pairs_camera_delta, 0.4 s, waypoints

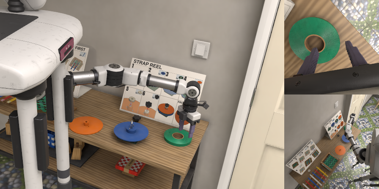R 208 178 1499, -8 89 44, 55 41 -73, 60. Base. Camera 872, 9 -89 -44

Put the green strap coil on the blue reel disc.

position x=-3 y=+43 z=+22 rotation rx=-0.4 ry=+0.1 rz=-0.2 | base forward=+0 left=+0 turn_left=+0.0
